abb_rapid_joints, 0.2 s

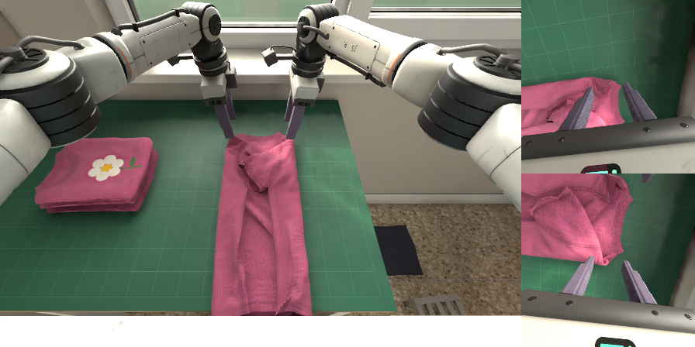R joints 82 3 -88 32 -90 81 -61, 627 -81 826, 0 10 -99, 100 0 0, 57. L joints 84 2 -94 31 96 -79 -63, 630 83 828, 0 -11 -99, 100 0 0, 59. Torso joints 335. Base. Head 0 55. Camera 142 0 1293, 57 0 -82, 0 -100 0
T_ROB_R: MoveAbsJ [82.0,2.8,-88.2,32.1,-90.3,81.2,-61.3], vmax, fine, tool0;
T_ROB_R: g_MoveTo 56.8;
T_ROB_L: MoveAbsJ [83.7,2.4,-94.0,30.6,96.0,-79.4,-62.5], vmax, fine, tool0;
T_ROB_L: g_MoveTo 59.4;
Set_torso [335.1];
Set_base [0.0,0.0,0.0];
Set_head [-0.1,55.1];

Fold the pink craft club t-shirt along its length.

T_ROB_R: MoveAbsJ [81.0,3.8,-88.6,34.2,-90.6,80.2,-60.1], vmax, fine, tool0;
T_ROB_L: MoveAbsJ [82.7,3.4,-94.1,32.3,95.4,-78.4,-61.8], vmax, fine, tool0;
T_ROB_L: g_MoveTo 60.5;
Set_base [-0.3,0.0,0.0];
